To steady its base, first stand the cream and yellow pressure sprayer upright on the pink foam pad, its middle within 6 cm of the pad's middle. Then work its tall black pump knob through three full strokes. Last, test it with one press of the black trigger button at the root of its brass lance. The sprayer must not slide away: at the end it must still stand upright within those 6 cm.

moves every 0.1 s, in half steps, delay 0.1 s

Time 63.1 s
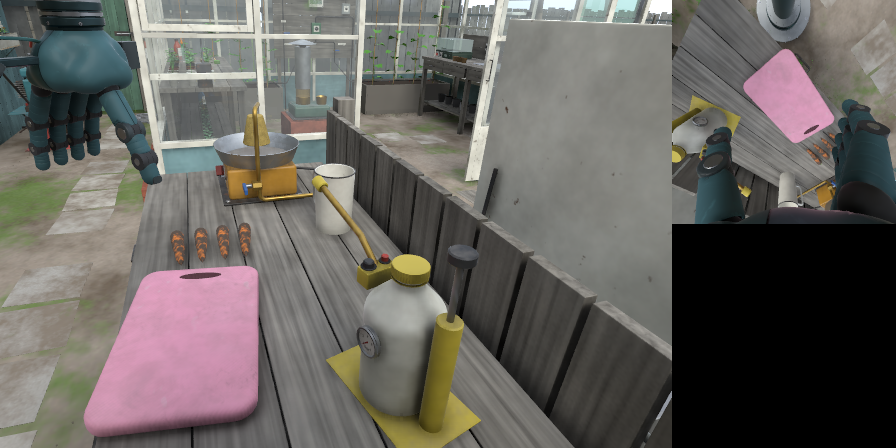C527 R430543374500600500411500545126t500424645i535574647m512574647r488574647l465574647

hold
R512502500500506500500t500503500i500496500m500496500r500496500l500496500
R530504500502518499500t500507500i500493500m500493500r500493500l500493500
R555508500502532499500t500510500i500490500m500490500r500490500l500490500
R578510501504546498500t500510500i500490500m500490500r500490500l500490500
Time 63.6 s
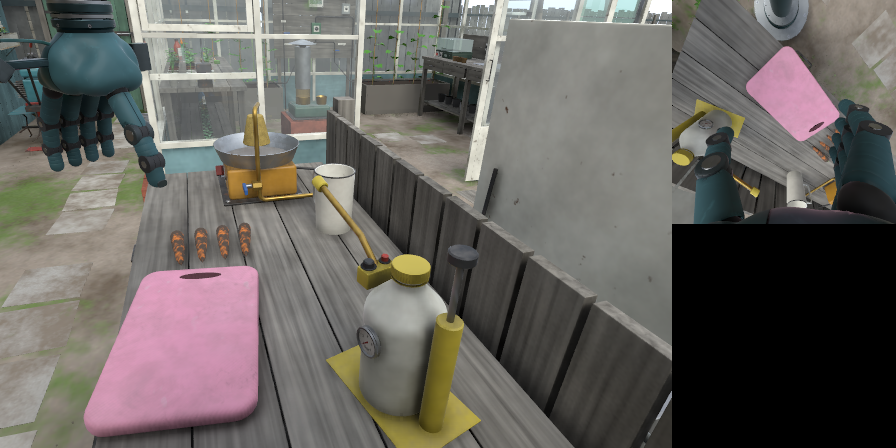C527 R436544373500600501417500556118t500430645i535567647m512567647r488567647l465567647

R598514504505558497500t500509499i500490499m500490499r500490499l500490499
R604514502505562497500t500508499i500489499m500489499r500489499l500489499
R607518501505564497500t500507500i500489500m500489500r500489500l500489500
R607518501506562499500t500506499i500489500m500489500r500489500l500489500
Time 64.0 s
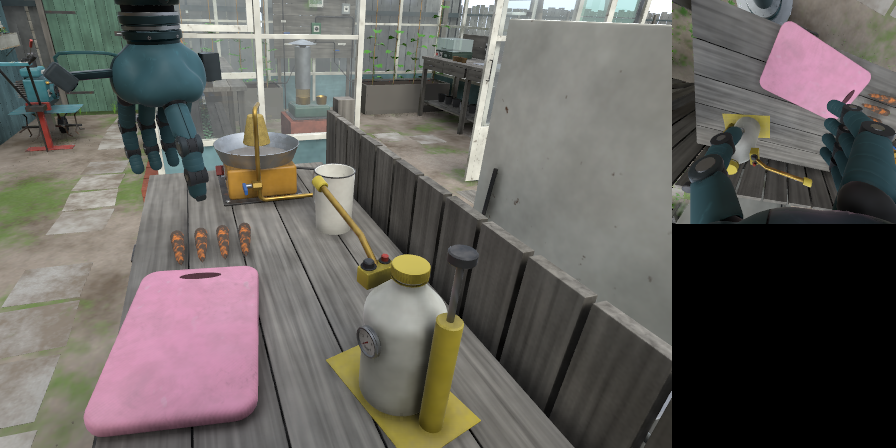C527 R454546374503600503444499583098t500438645i535555646m512555646r488555646l465555646

R606518502506562499500t500507499i500494500m500494500r500494500l500494500
R606518502506562499500t500508499i500495500m500495500r500495500l500495500
R605518500508562498500t500509500
R606518502508562498500t500501500i500497500m500497500r500497500l500497500
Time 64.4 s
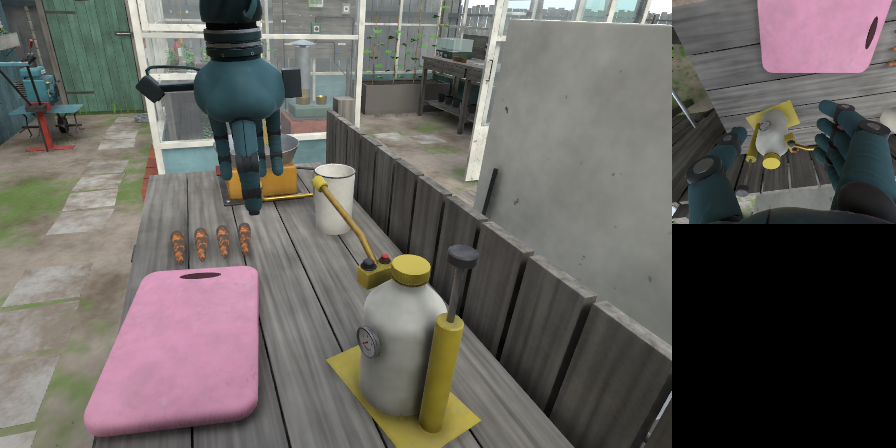C527 R480550374506600505492495600082t500446644i535546647m512546647r488546647l465546647

R607516501508562498500t500511501i500494500m500494500r500494500l500494500
R606516502509564500500t500502500i500499500m500499500r500499500l500499500
R606516502509564500500t500505500i500501500m500501500r500501500l500501500
R606518502509562500500
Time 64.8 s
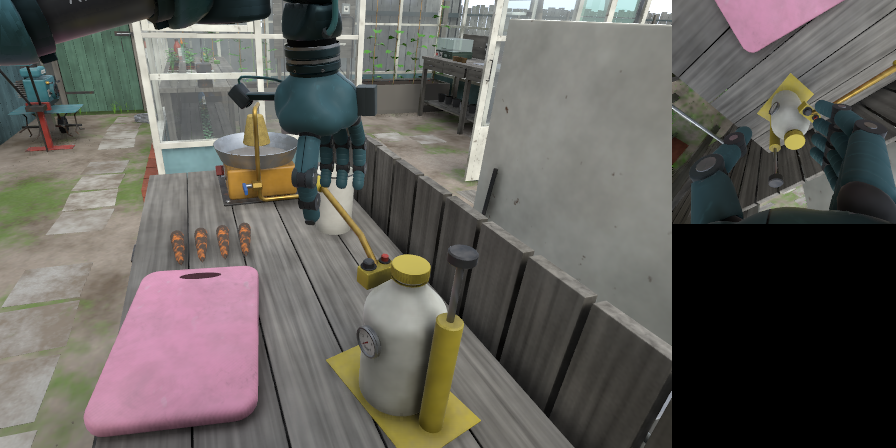C527 R499552374509599507532491594075t500450645i535543647m512543647r488543647l465543647

R605518500508560498500
R601516502508558498500
R585512501506550499500
R563508502506538499500
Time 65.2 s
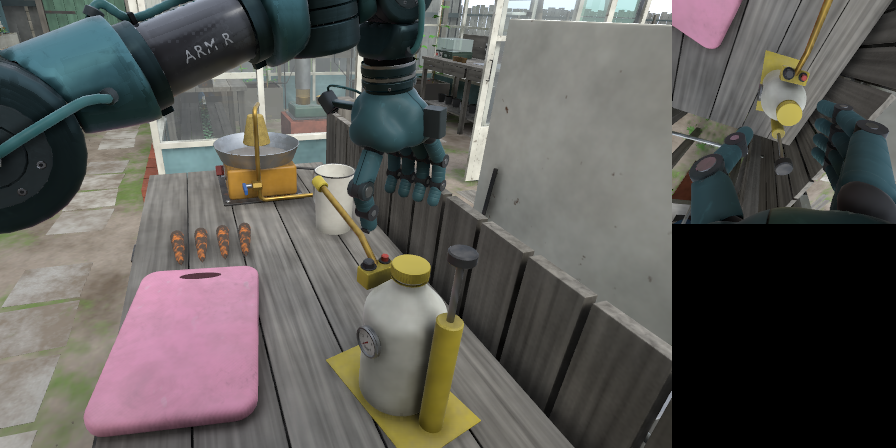C527 R521556374512599509569485571075t500452645i535545646m512545646r488545646l465545646

R535504501504522500500
R514502501502508499500
hold
hold
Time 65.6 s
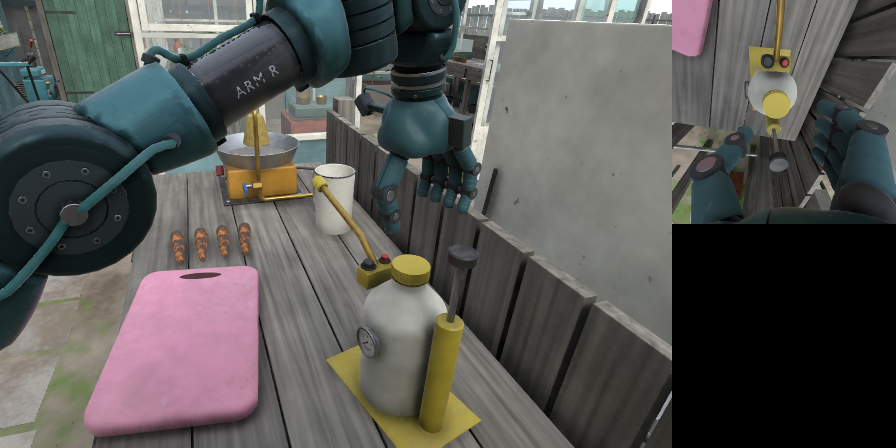C527 R528557374514599509578483561075t500452645i535545646m512545646r488545646l465545646

R500504500
R500518500497500504500
R500540500494500510500
R501570502490500515500
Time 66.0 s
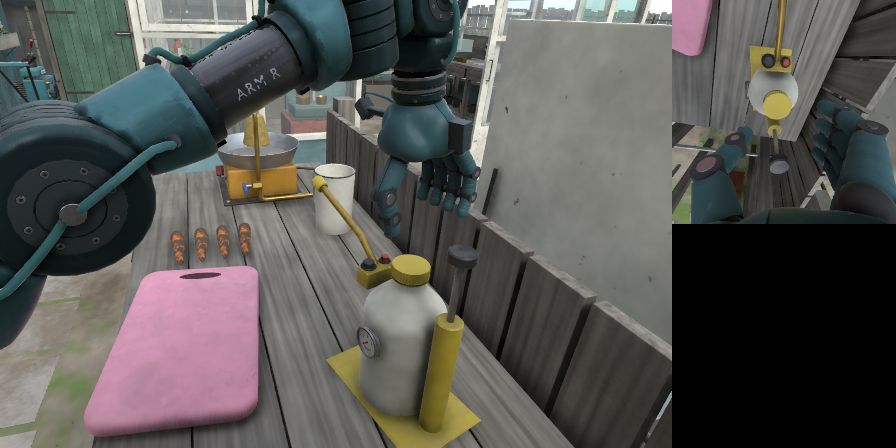C527 R528559374512599508578485561075t500452645i535545646m512545646r488545646l465545646

R501588502487500518500
R501586502490500515500
R501574502494500510500
R500556500
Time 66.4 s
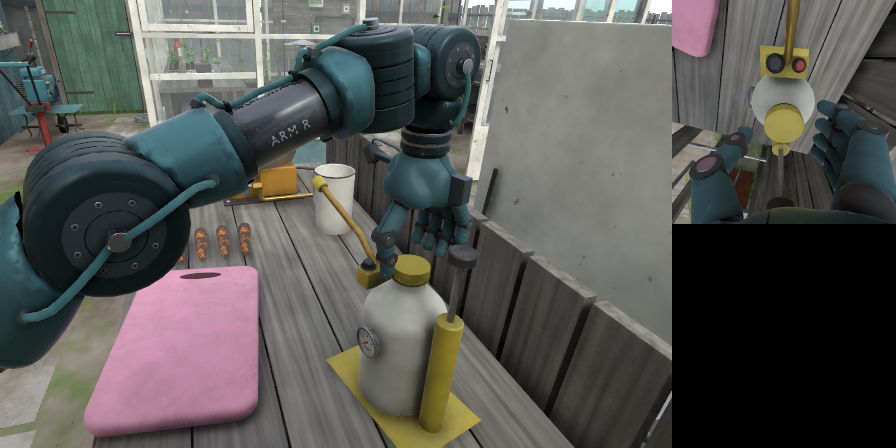C527 R528578374500600501579499561075t500452645i535545646m512545646r488545646l465545646

R500544500
R497522499
R498508501
hold
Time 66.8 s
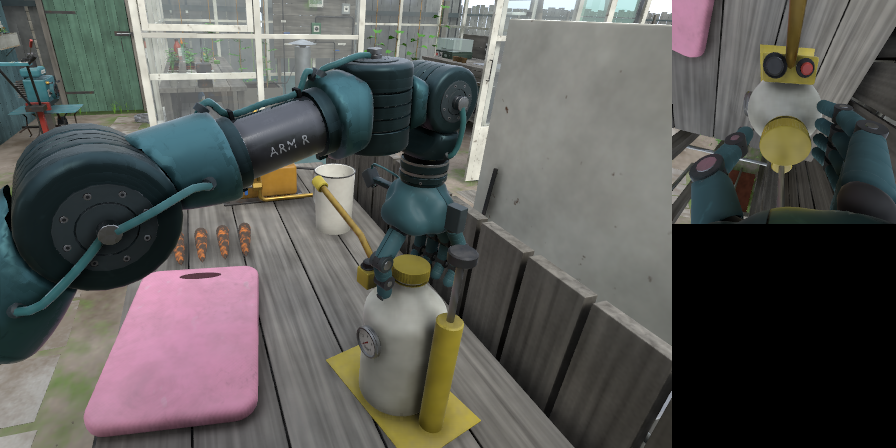C527 R527584374500600500579500562075t500452645i535545646m512545646r488545646l465545646

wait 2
Rt500520500m500487500r500487500
Rt500518501m500491502r500491502
Rt500522499m500486499r500486499
Rt500520498m500486498r500486498
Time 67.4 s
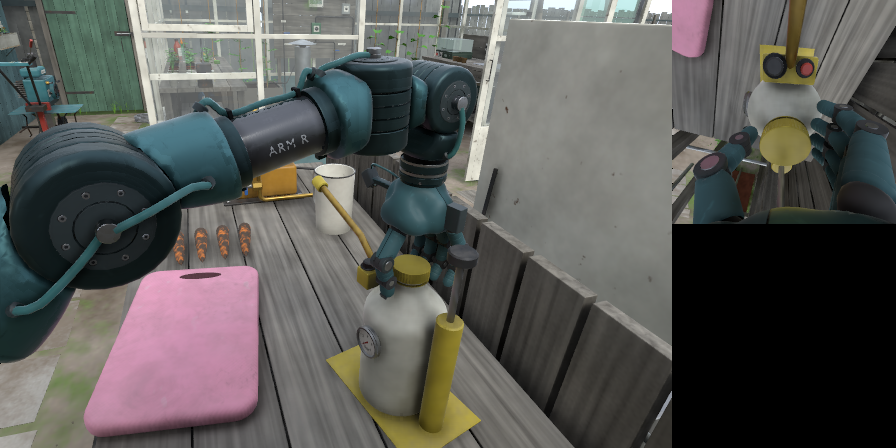C527 R527584374500600500579500562059t500461645i535545646m512538647r488538647l465545646

Rt500520498m500486498r500486498
Rt500521496m500487498r500488498
Rt500521495m500486497r500487498
Rr500486497
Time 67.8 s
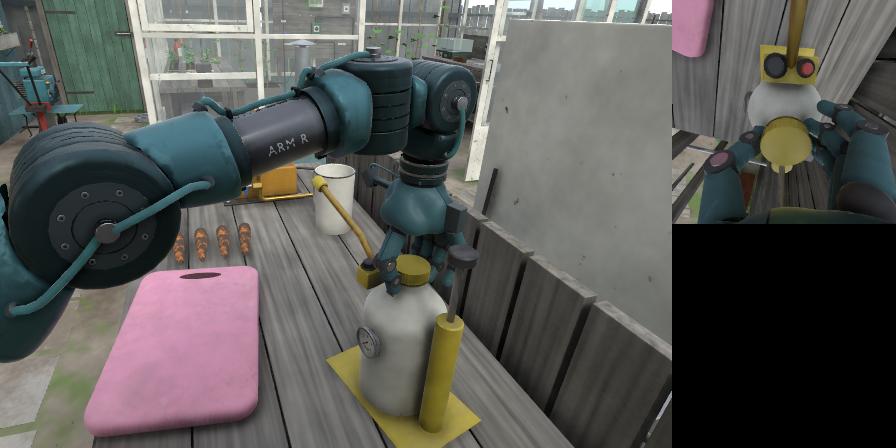C527 R527584374500600500579500562042t500470646i535545646m512531647r488530647l465545646

hold
hold
R501486502
R496470502
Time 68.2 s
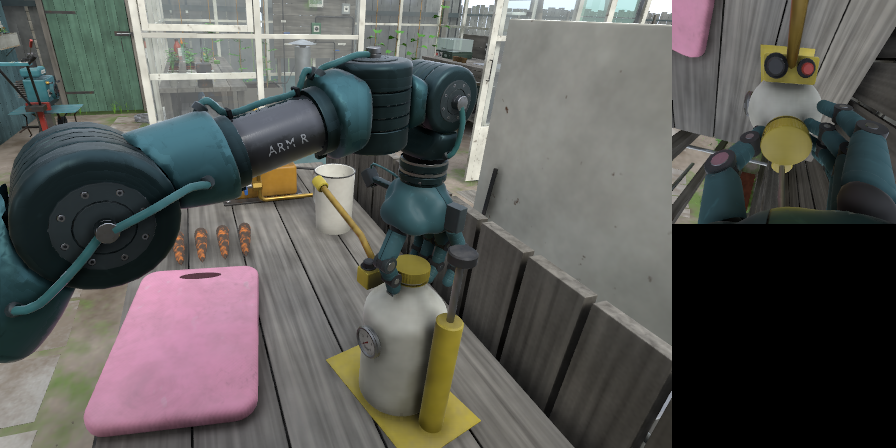C527 R527584374500600500579500562042t500470646i535545646m512531647r488530647l465545646

R481446503500502500500
R464428506
R449418507500502500500
R437430509500502500500
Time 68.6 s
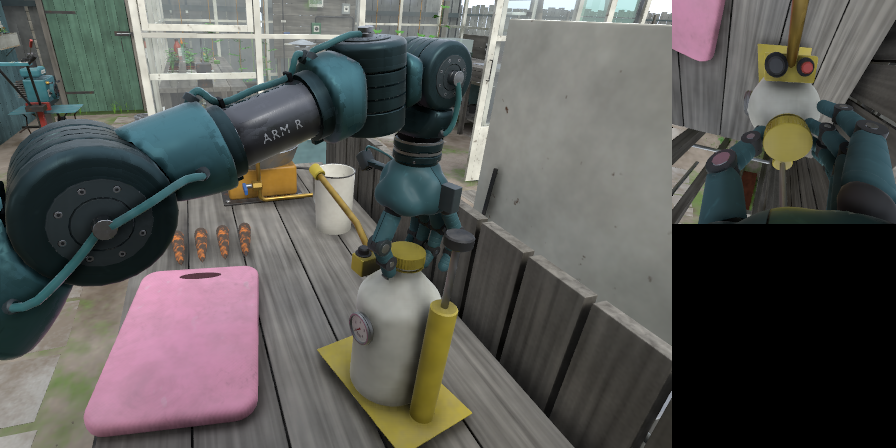C527 R524576375500600500579500561041t500472646i535545646m512531647r488530647l465545646

R418456513500504500500
R404480516500504500500
R399490516500504500500
R396492518500504500500
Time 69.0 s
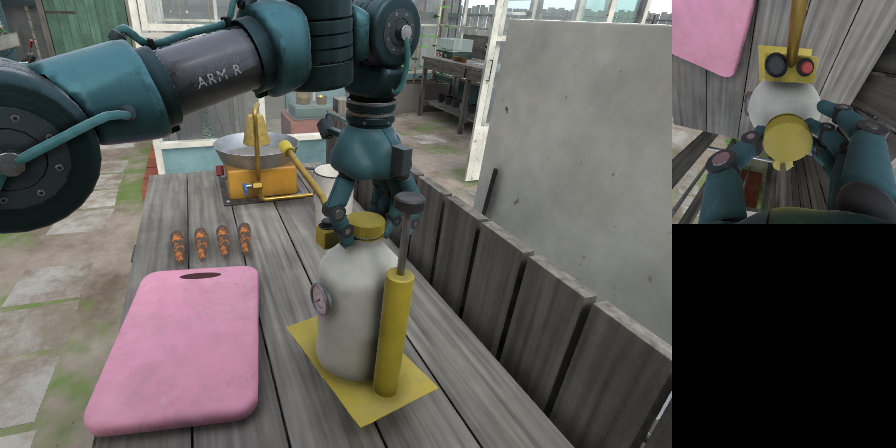C527 R508567378500600500581500559041t500472646i535545646m512531647r488530647l465545646

R394492519500506500500
R396492518
R396490518500504500500
R396490518500504500500
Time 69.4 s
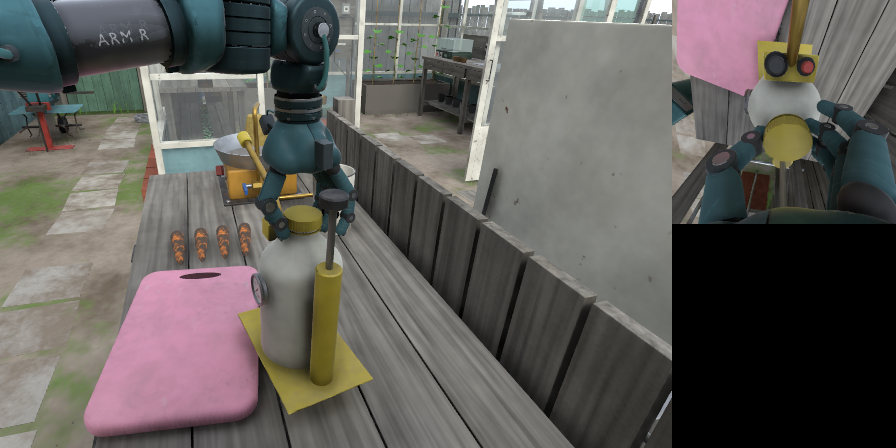C527 R486567382501600500583500556041t500472646i535545646m512531647r488530647l465545646

R393490517501504502500
R396492518501504502500
R396492518500506500500
R399494519
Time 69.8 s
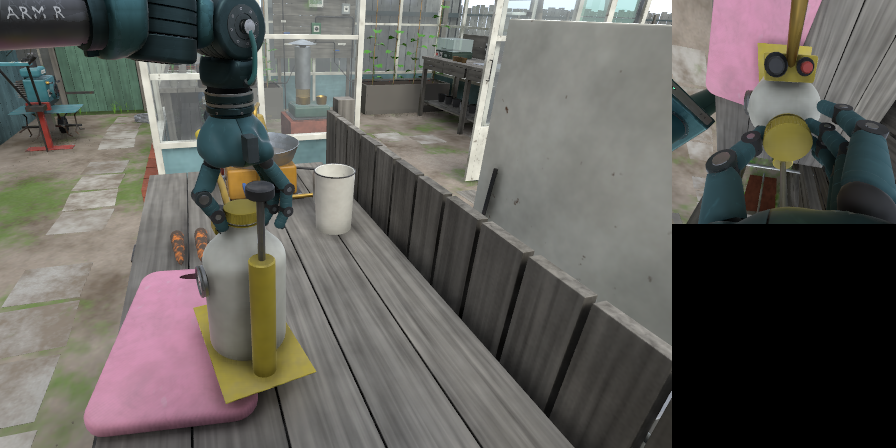C527 R464567386500600500584499554041t500472646i535545646m512531647r488530647l465545646

R408500516499504503500
R421506514
R443508508
R463508507500500500500
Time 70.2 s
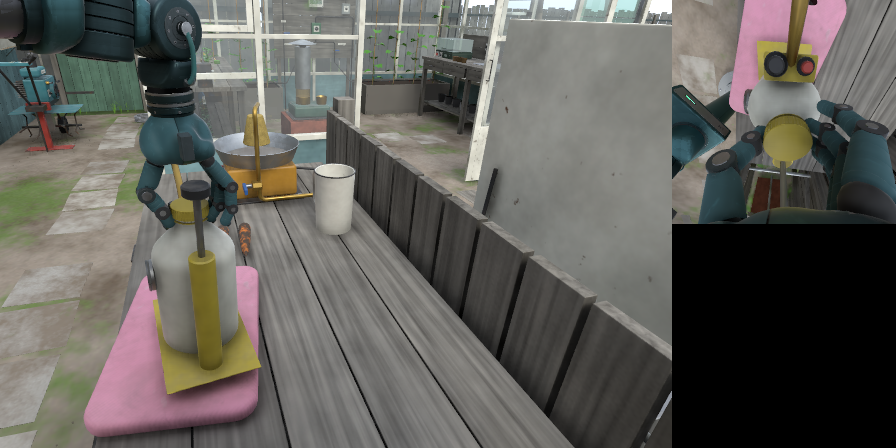C527 R444569390500600500586500551041t500472646i535545646m512531647r488530647l465545646

R481502503
hold
hold
hold
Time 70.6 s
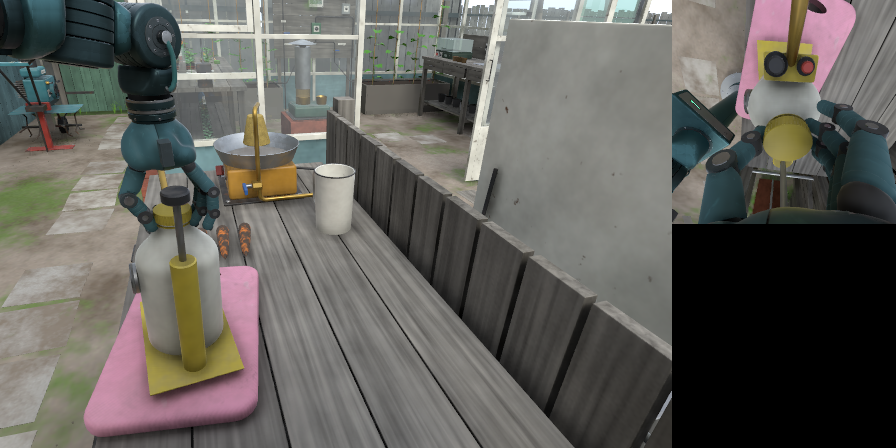C527 R439571391500600500586500551041t500472646i535545646m512531647r488530647l465545646

hold
hold
R502500499
R504510500
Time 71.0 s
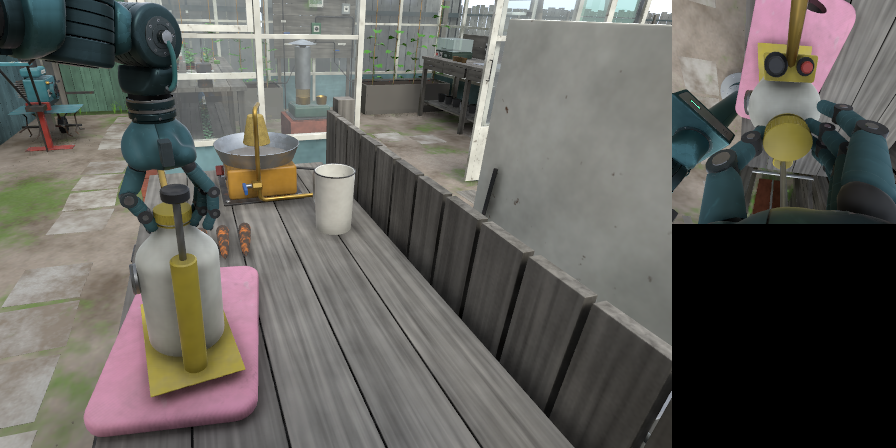C527 R439571391500600500586500551041t500472646i535545646m512531647r488530647l465545646

R502512499
R497508499
R496502500
R494500501
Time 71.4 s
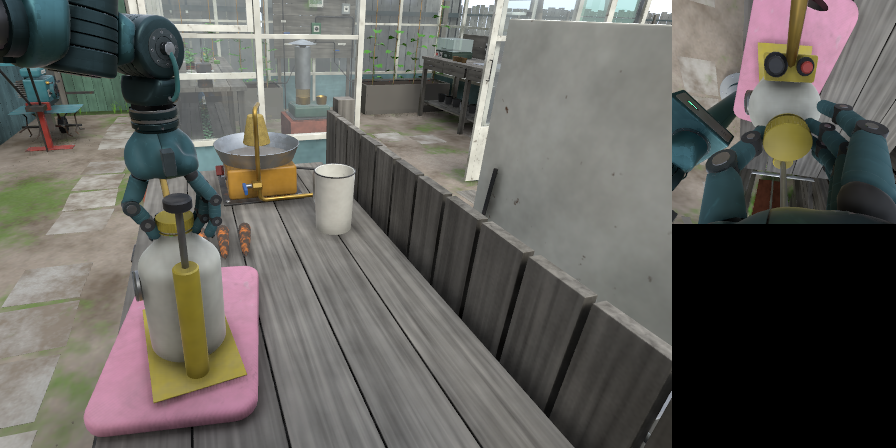C527 R439574391500600500586500551041t500472646i535545646m512531647r488530647l465545646

R493500499
R493500499
R496500502
hold
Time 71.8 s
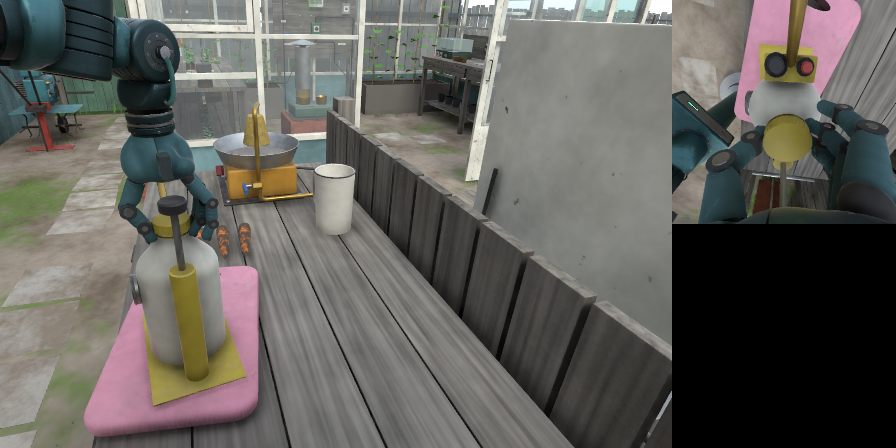C527 R438575391500600500586500551041t500472646i535545646m512531647r488530647l465545646

hold
R501506502t500510498m500493499r500493499
Rt500501500m500500501r500500501
R501504502t500499500m500501500r500501500
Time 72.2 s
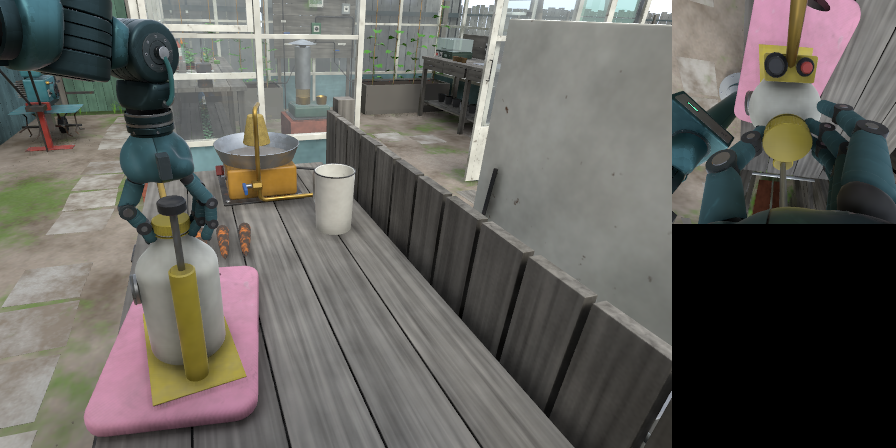C527 R438576391501600500586499551041t500472646i535545646m512531647r488530647l465545646

R501502502i500501500m500501500r500501500l500501500
R501500502t500500499i500502500m500501499r500501499l500502500
R500496500i500503500m500502500r500502500l500503500
R502484499502500499500t500497499i500506500m500505500r500505500l500506500
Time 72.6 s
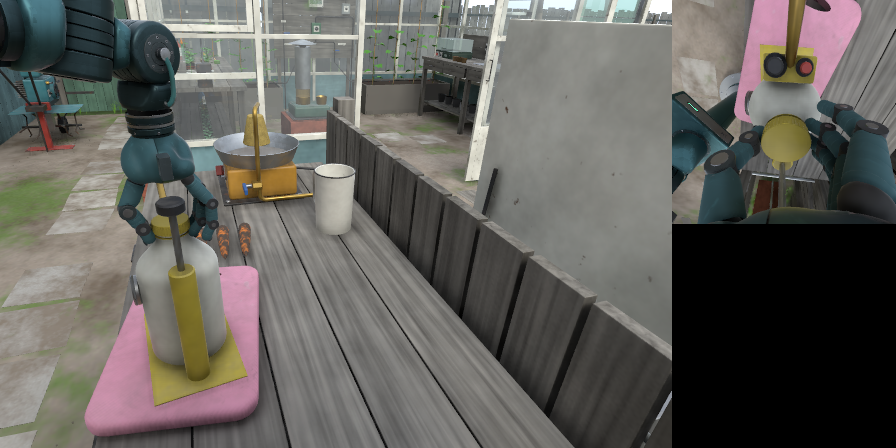C527 R438576391500600500586500551045t500469646i535546646m512533647r488531647l465546646

R502464499505500497500t500491498i500508500m500508500r500508500l500508500
R504436498511500494500t500484497i500510500m500510499r500511499l500510500
R508418493512500493500t500480497i500510500m500511500r500511500l500510500
R523412483512500493500t500488499m500507500r500507500
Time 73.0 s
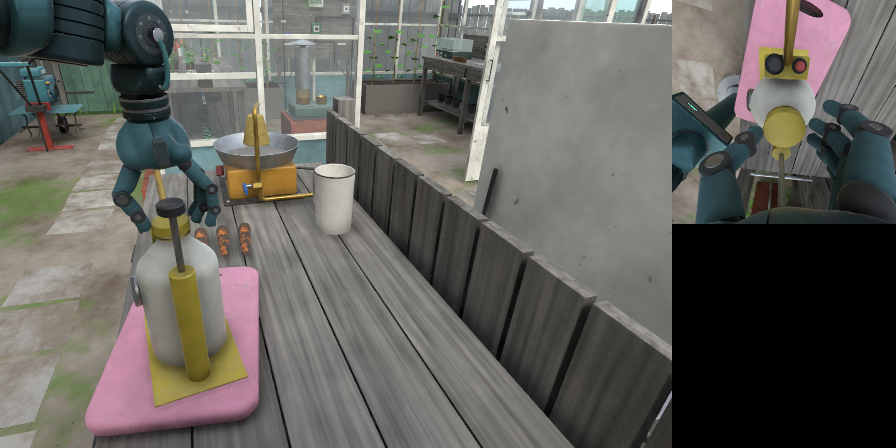C527 R439566391503600505586495551063t500460645i535555647m512541647r488540647l465555647

R539416472512500493500t500495500i500503500m500503500l500503500
R557426462510500492500i500499500l500499500
R564440458508500493500i500498500l500498500
R560458463503500494500i500497500l500497500
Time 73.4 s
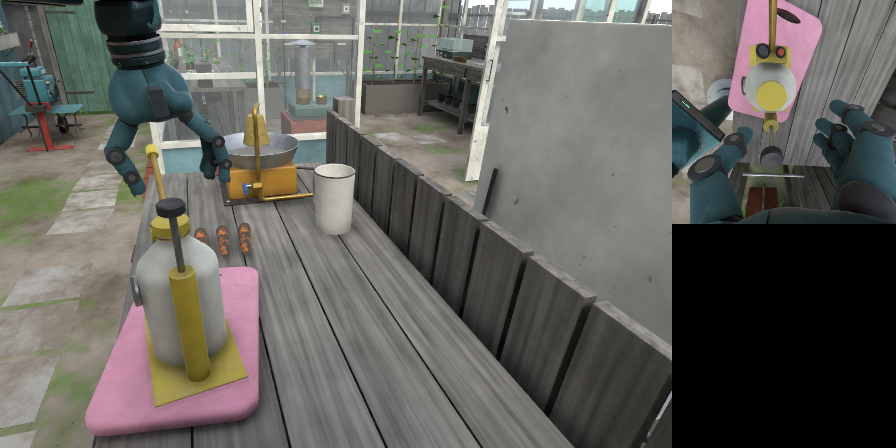C527 R446551386508599513585487550076t500452644i535560647m512546647r488545647l465560647

R547476470502500495500i500497500l500497500
R529506482501500497500i500497500l500497500
R515534490i500497500l500497500
R507556496i500497500l500497500
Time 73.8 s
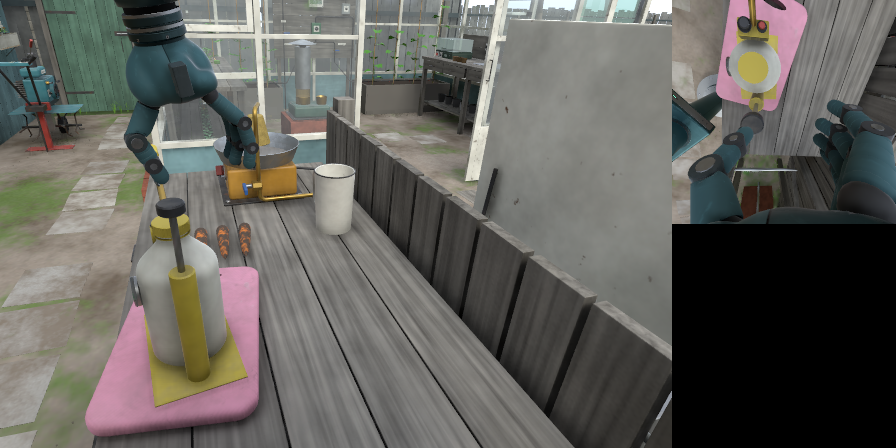C527 R456545379511598515585483550075t500452644i535556647m512546647r488545647l465556647

R502568499i500497500l500497500
R500580500i500497500l500497500
R500586500501500497500i500496500l500496500
R500582500
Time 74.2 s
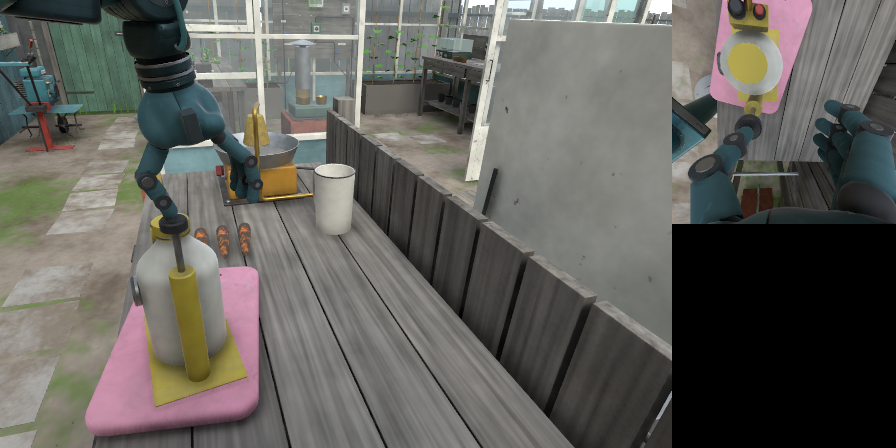C527 R457558379511598515585483550075t500452644i535553647m512546647r488545647l465553647

R500572500i500496500l500496500
R502558499i500497500l500497500
R502542499i500497500l500497500
R502530499i500497500l500497500
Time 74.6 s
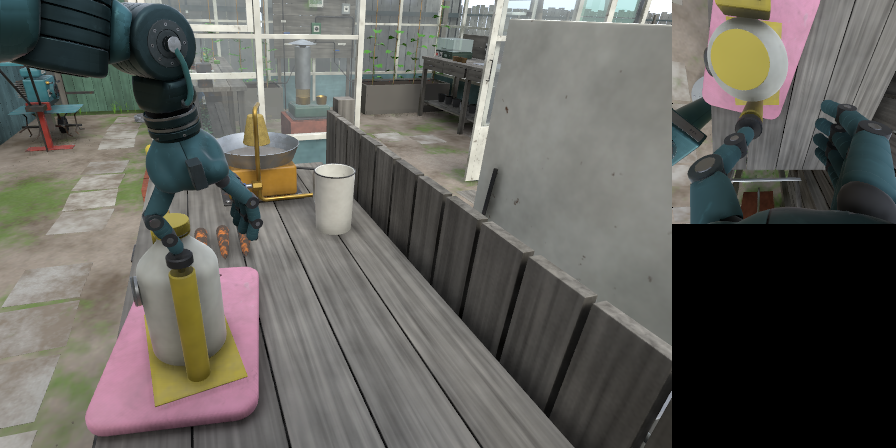C527 R457571379511598514585484550074t500453644i535549647m512546647r488545647l465549647

Ri500497500l500497500
R503526501
Rt500497502
hold
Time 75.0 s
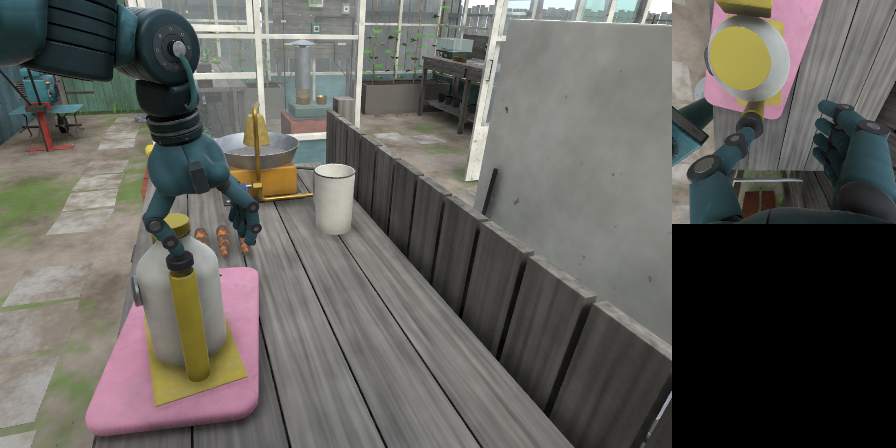C527 R456571378509599513586485550073t500454643i535546647m512546647r488545647l465546647

R503510501
R503480501t500496502
R500444500
R498416501
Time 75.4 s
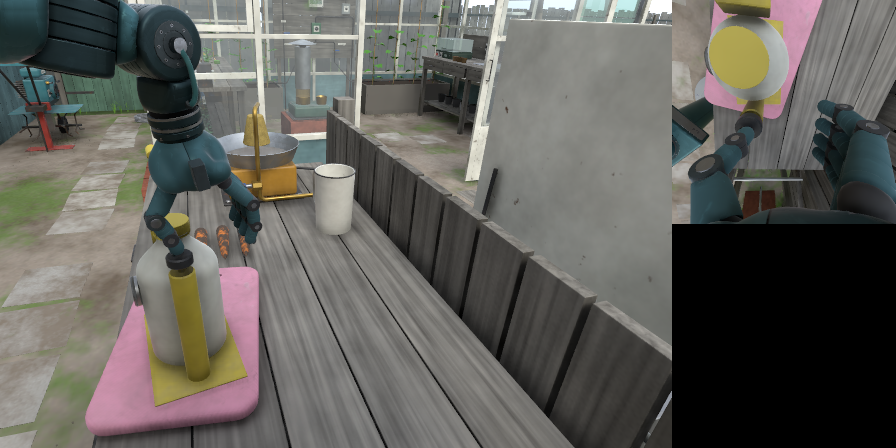C527 R457569379509599513586485550075t500453644i535546647m512546647r488545647l465546647

R498414501t500497501
R500426500
R500466500
R500520500502500499500t500497500
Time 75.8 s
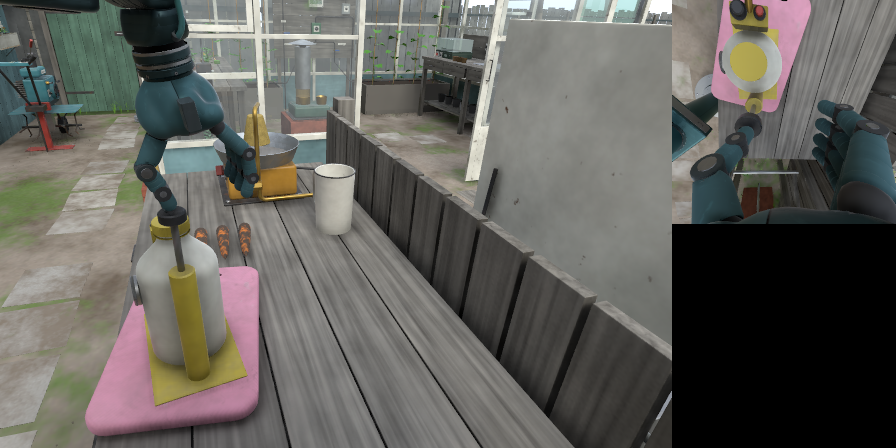C527 R457552379511598515585483550075t500452645i535546647m512546647r488545647l465546647

R499566503
R498592501
R498594501
R500582500
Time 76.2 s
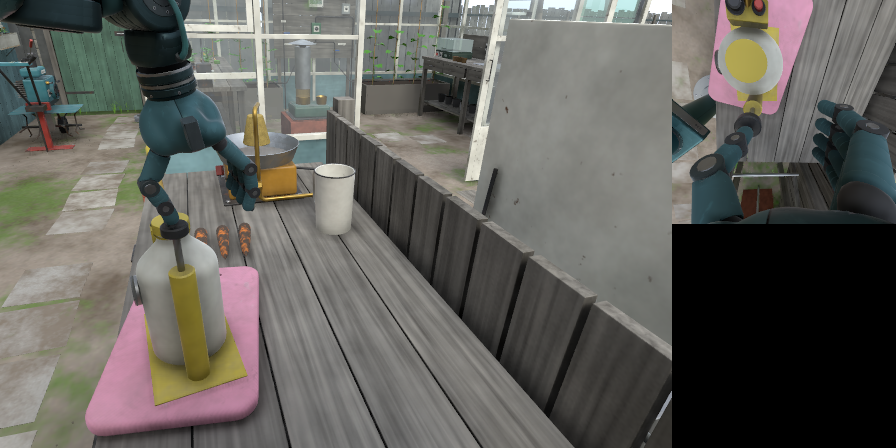C527 R457561379511598515585483550076t500452645i535546647m512546647r488545647l465546647

R500566500
R500550500t500498500
R500518500
R500484500
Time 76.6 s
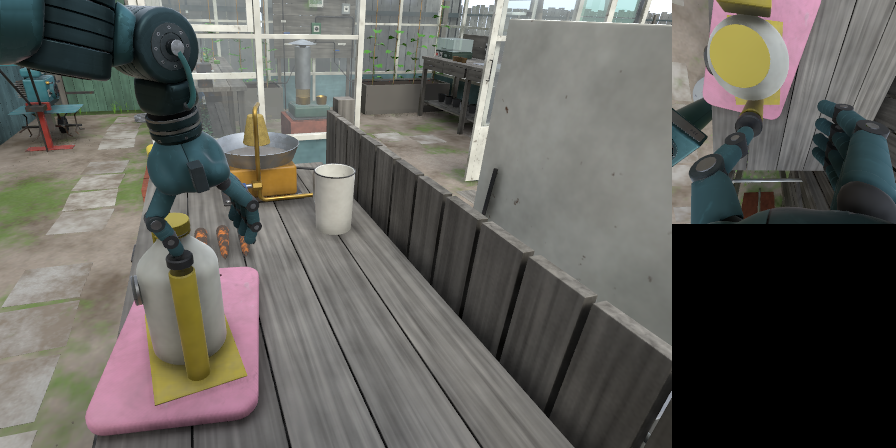C527 R457571379510599514585484550075t500452644i535546647m512546647r488545647l465546647

R500446500
R500416500
R501414502
R500426500
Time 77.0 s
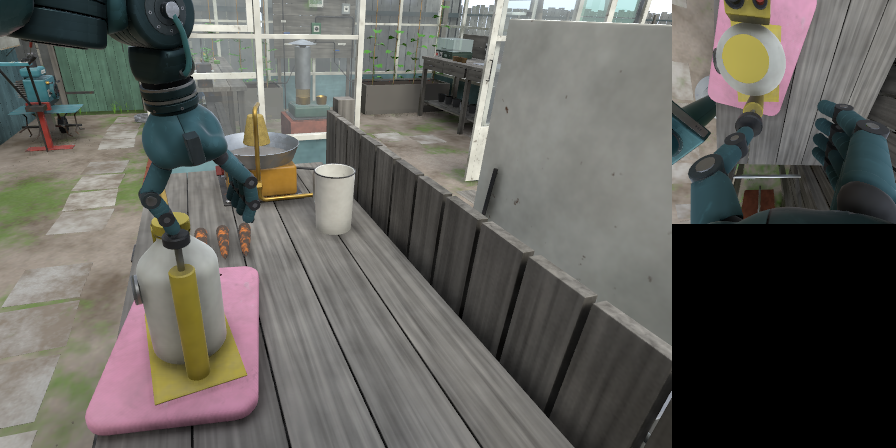C527 R457560379510598514585484550075t500452644i535546647m512546647r488545647l465546647

R500466500
R500520500
R501564502t500499500
R500592500
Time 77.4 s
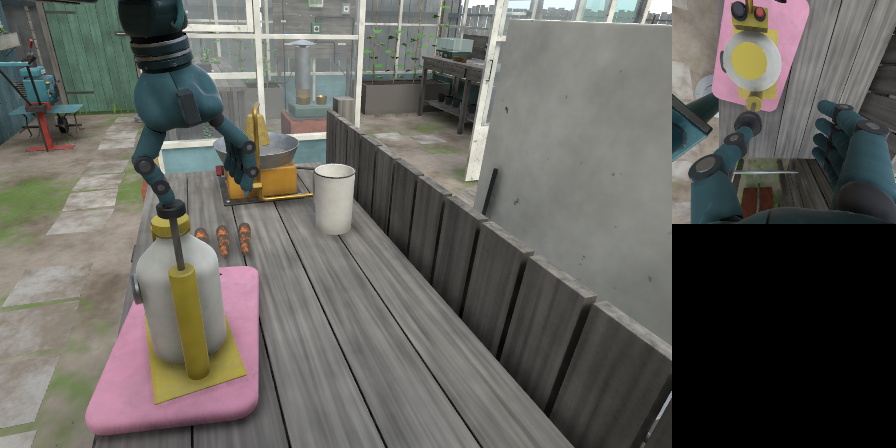C527 R457552379511598515585483550076t500451645i535546647m512546647r488545647l465546647

R500596500
R500582500
R500566500t500500501
R500550500t500500501
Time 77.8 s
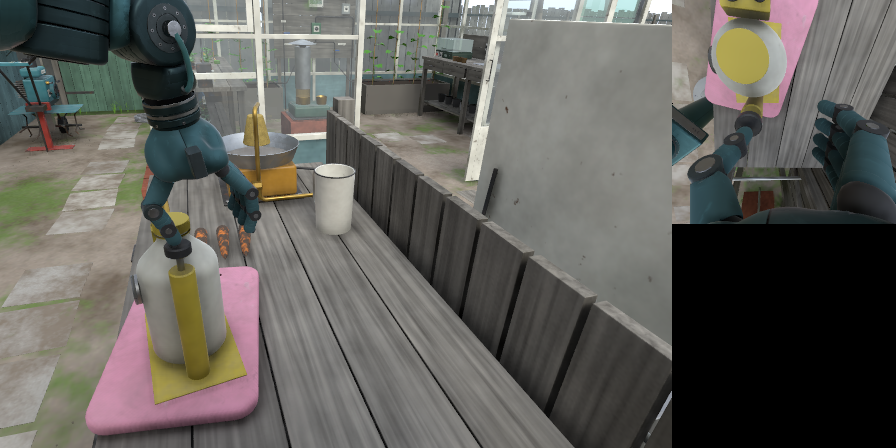C527 R457568379510598515585484549076t500451644i535546647m512546647r488545647l465546647

R500520500
R502484499
R502444499
R501412502
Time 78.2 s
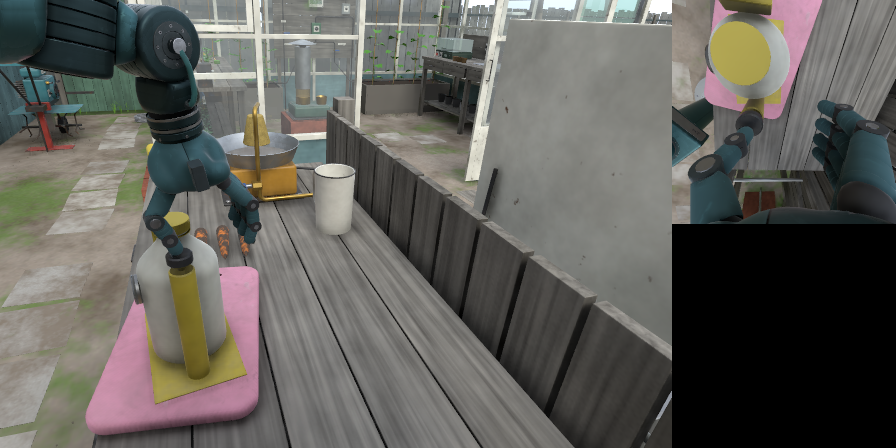C527 R457569378509599514586485549075t500452644i535546647m512546647r488545647l465546647

R499404503
R498408505
R490430515
R479456532504500498500
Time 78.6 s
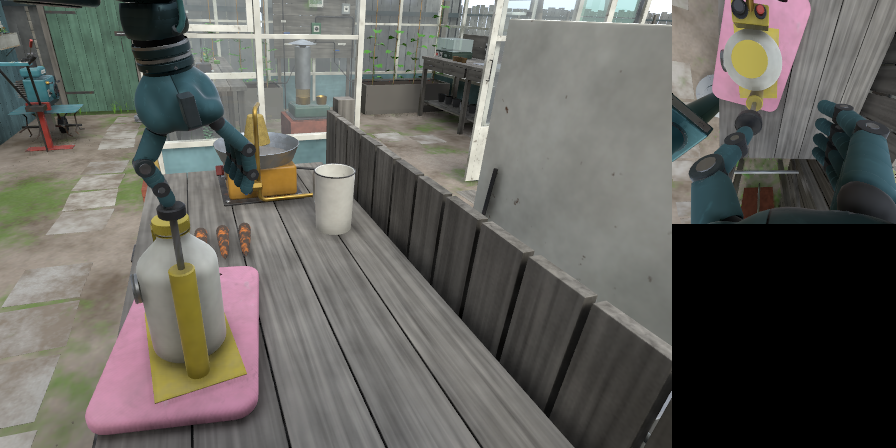C527 R457550379511598515585483550076t500451645i535546647m512546647r488545647l465546647

R467484552506500499500t500501500
R455506572506500499500
R446516584507500501500
R441520589507498501500
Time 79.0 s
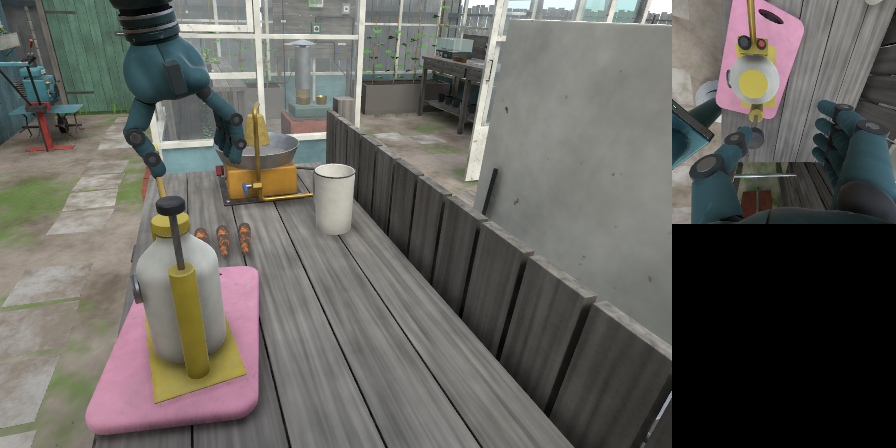C527 R451545389512598518585481549076t500451645i535546647m512546647r488545647l465546647

R446526584507498501500
R450538580506500503500
R463556561505500502500
R475576538
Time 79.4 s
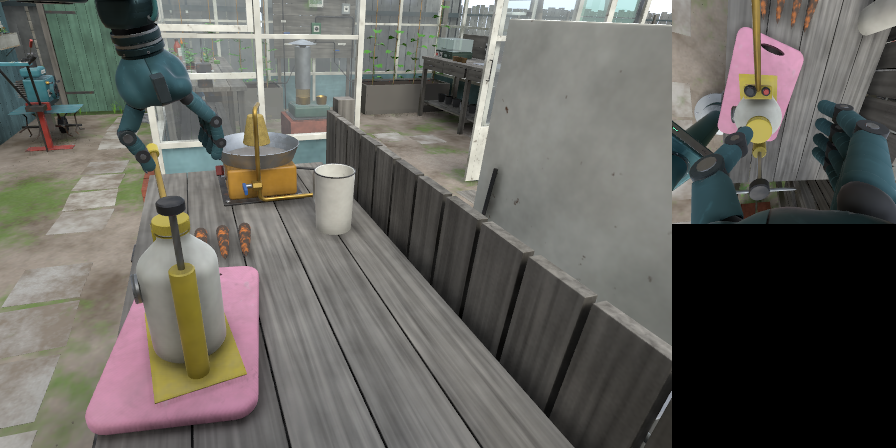C527 R439551407511597522585480549076t500452645i535546647m512546647r488545647l465546647

R485578519503500501500
R497562506
R501536502
R500516500
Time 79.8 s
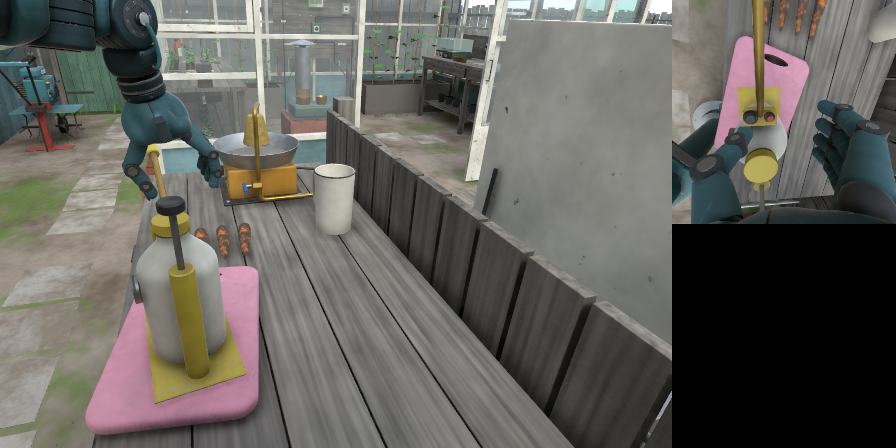C527 R436566413510597523585479548076t500452645i535546647m512546647r488545647l465546647

hold
hold
hold
R502512504
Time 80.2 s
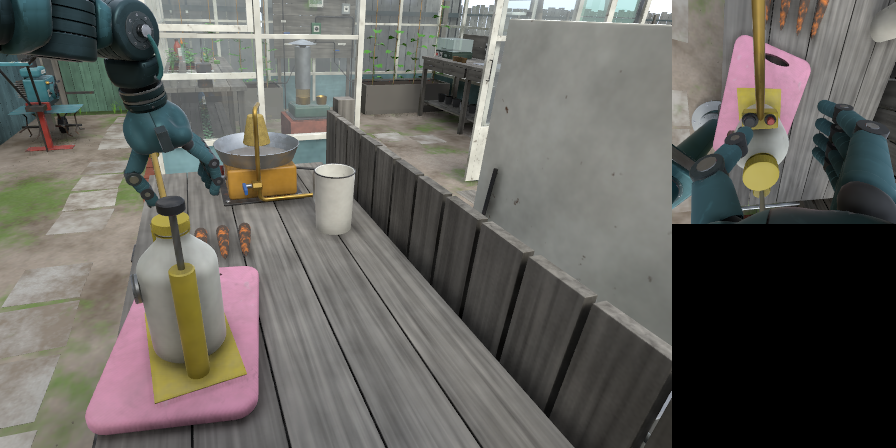C527 R436568413510597524585479548076t500452645i535546647m512546647r488545647l465546647

R504524507
R503532505
R503528501
R502524499
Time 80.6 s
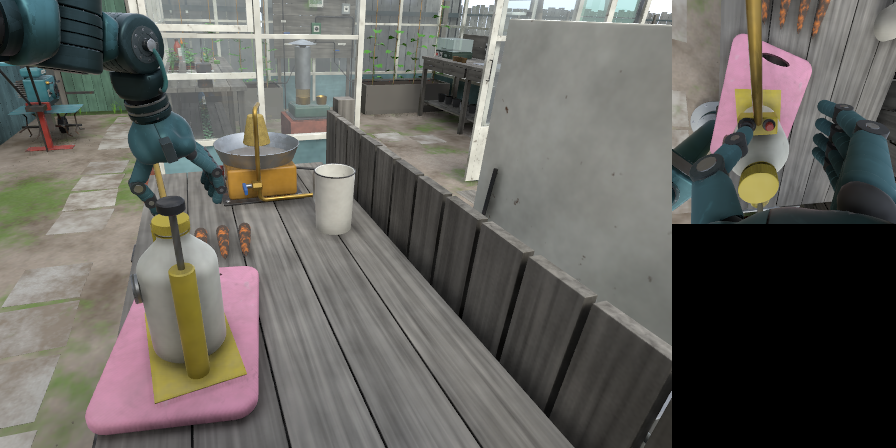C527 R436573414510597524585479548076t500452645i535546647m512546647r488545647l465546647

R500524500
hold
R501516502
hold
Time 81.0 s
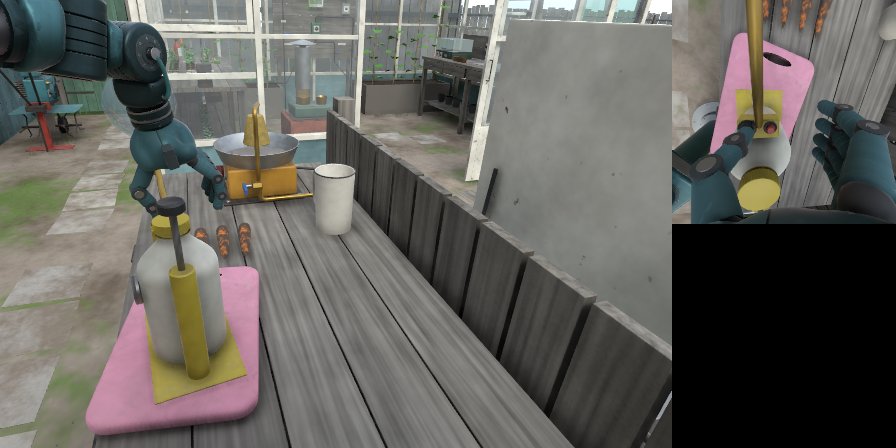C527 R436574413509597523585481548075t500453644i535546647m512546647r488545647l465546647

Rt500499500
hold
R501506502t500496500i500503500m500503500r500504500l500503500
R501492502t500491500i500507500m500507500r500507500l500507500
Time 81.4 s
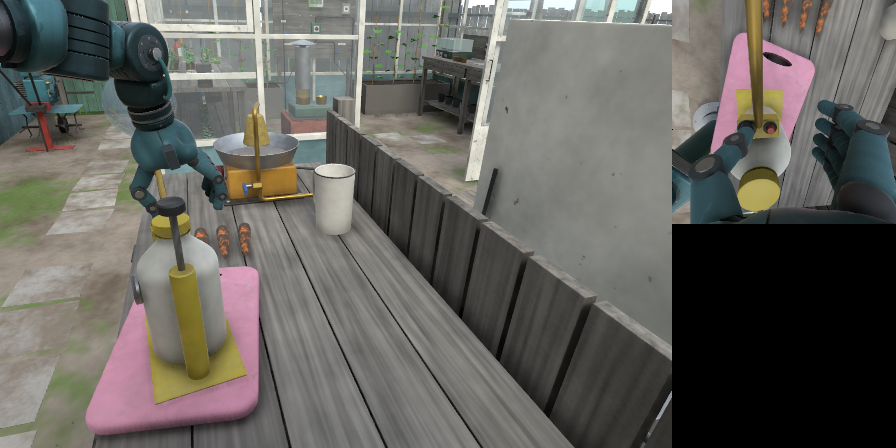C527 R436574413509597523585481548076t500452644i535546647m512546647r488546647l465546647

R500468500t500486500i500510500m500510500r500510500l500510500
R498440501504498495500t500483499i500511500m500512500r500511500l500511500
R498416501507500496500t500486500i500512500m500512500r500512500l500512500
R500404500507500496500i500509500m500509500r500510500l500509500
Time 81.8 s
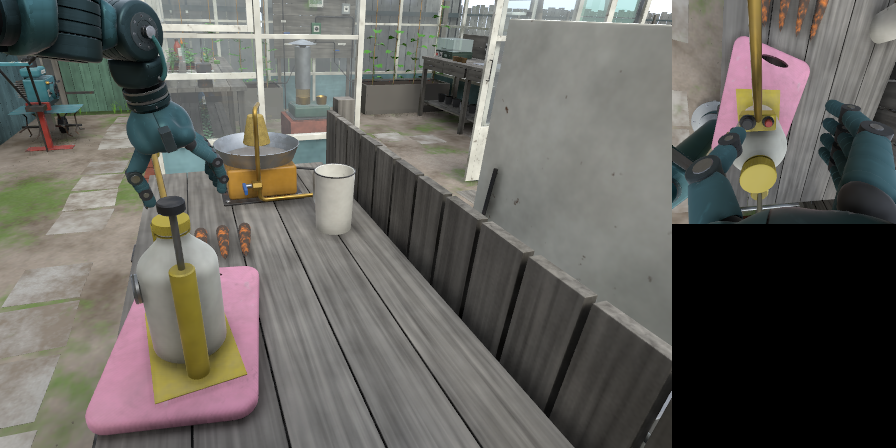C527 R436566414510596525585479549098t500441644i535556647m512557647r488556647l465556647

R499406498507500496500
R499410498507500496500
R500422500507500496500
R500444500506500499500
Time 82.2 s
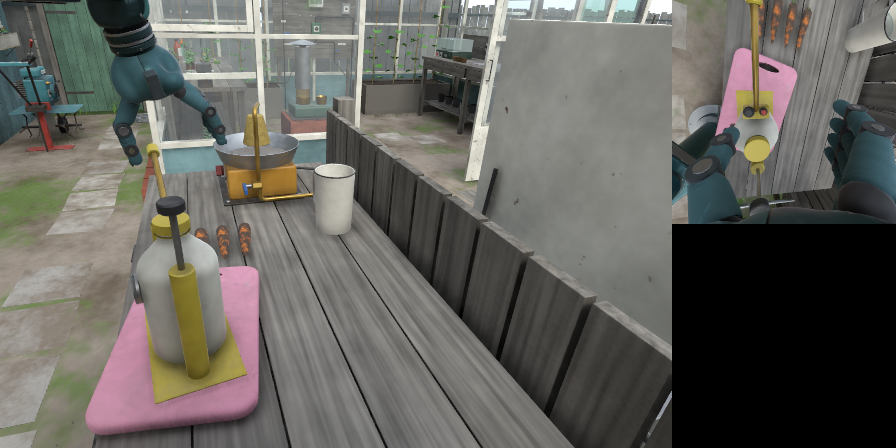C527 R436546413513595530584474547111t500435644i535563647m512563647r488564647l465563647

R500468500
R502486499502500499500
hold
hold
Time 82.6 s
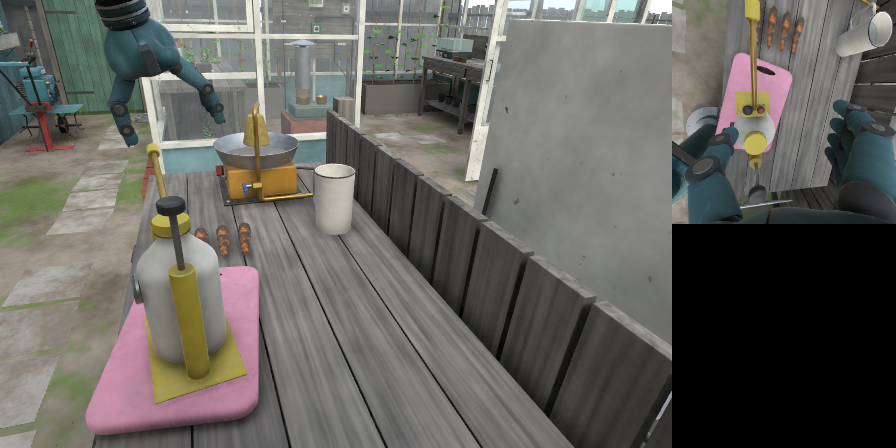C527 R436540413513594532584472546112t500433644i535563647m512563647r488564647l465563647

hold
hold
hold
hold
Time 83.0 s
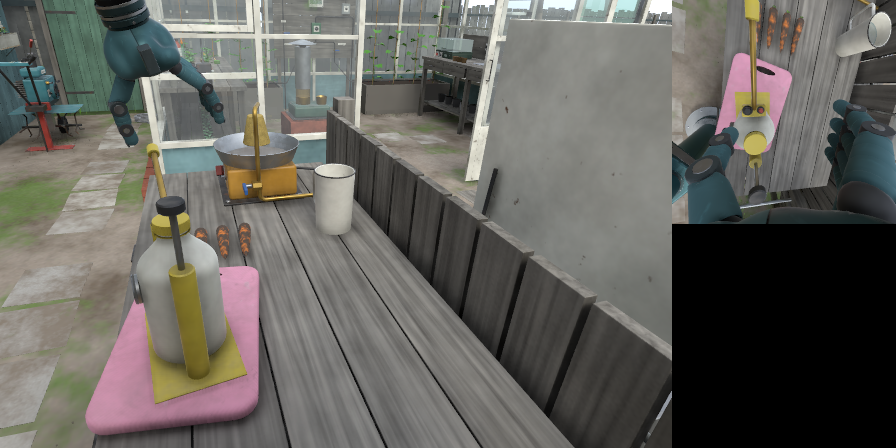C527 R436540413513594532584472546112t500433644i535563647m512563647r488564647l465563647

hold
hold
hold
hold
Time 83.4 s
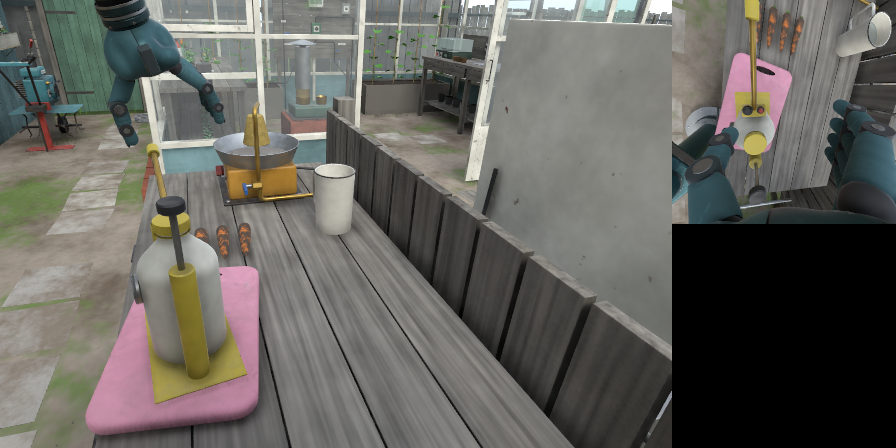C527 R436540413513594532584472546112t500433644i535563647m512563647r488564647l465563647

done
